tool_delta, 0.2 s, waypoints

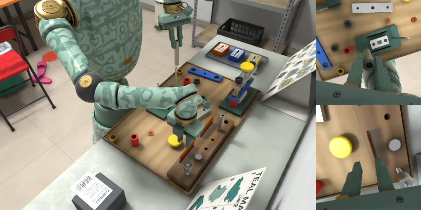R 65 717 534, 1 100 3, 75 1 -67, 24. L 54 541 867, 10 97 -24, -92 0 -38, 18. Base. Camera 822, -3 71 70, 100 4 0

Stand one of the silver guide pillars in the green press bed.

R504513507499497491500 L501500500500499499483 B500500500
